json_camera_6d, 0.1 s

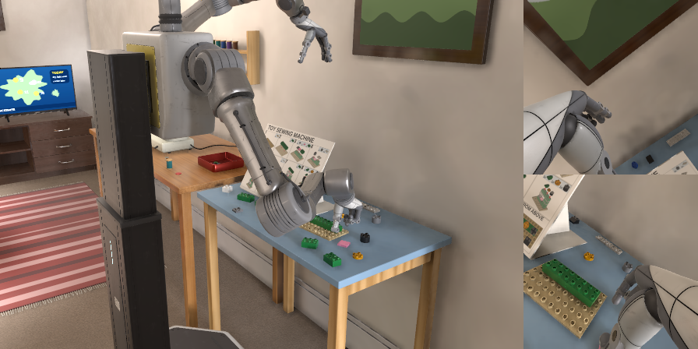R 260 174 1544, -12 90 41, 66 -24 71, 30, tips 14 19 122, 17 83 124, 7 47 79, -11 44 72. L 192 -413 1701, 0 95 31, -83 17 -53, 104, tips 9 10 133, 25 -112 135, 6 -113 135, -11 -113 131. Base. Camera 687, -1 -95 -31
{"right": {"position": [0.260, 0.174, 1.544], "rotation": [-0.742, -0.357, 0.568, 0.661, -0.241, 0.711], "gripper": 0.030, "thumb": [0.014, 0.019, 0.122], "index": [0.017, 0.083, 0.124], "middle": [0.007, 0.047, 0.079], "ring": [-0.011, 0.044, 0.072]}, "left": {"position": [0.192, -0.413, 1.701], "rotation": [0.558, 0.254, -0.790, -0.830, 0.174, -0.531], "gripper": 0.104, "thumb": [0.009, 0.010, 0.133], "index": [0.025, -0.112, 0.135], "middle": [0.006, -0.113, 0.135], "ring": [-0.011, -0.113, 0.131]}, "base": [0.000, 0.000, 0.000]}

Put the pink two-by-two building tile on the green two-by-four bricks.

{"right": {"position": [0.266, 0.180, 1.523], "rotation": [-0.797, -0.272, 0.539, 0.600, -0.249, 0.761], "gripper": 0.031, "thumb": [0.015, 0.018, 0.122], "index": [0.017, 0.082, 0.124], "middle": [0.007, 0.047, 0.080], "ring": [-0.011, 0.044, 0.072]}, "left": {"position": [0.192, -0.413, 1.701], "rotation": [0.558, 0.254, -0.790, -0.830, 0.175, -0.530], "gripper": 0.104, "thumb": [0.009, 0.010, 0.133], "index": [0.025, -0.112, 0.135], "middle": [0.006, -0.113, 0.135], "ring": [-0.011, -0.113, 0.131]}, "base": [0.000, 0.000, 0.000]}
